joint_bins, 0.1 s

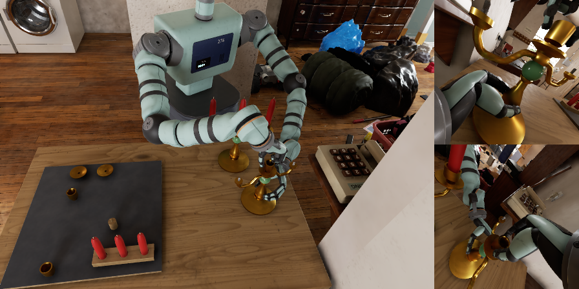R joints 65 39 -24 80 108 -103 9, 583 -142 189, -1 0 -100, 47 88 0, 20, tips 13 16 105, 12 60 105, 5 38 58. L joints 69 18 -79 56 31 12 113, 585 -138 51, -14 -95 -26, -99 15 0, 32, tips 13 -15 105, 17 -59 106, 5 -60 106. Torso joints 257. Base. Camera 884 -623 790, -53 47 -71, 61 79 7

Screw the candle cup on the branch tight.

128 128 128 128 128 128 127 58 123 130 128 133 126 128 128 128 128 128 128 128 128 128 128 128 53 128 128 128 128 128 128 128 128 128 128 128 128 128
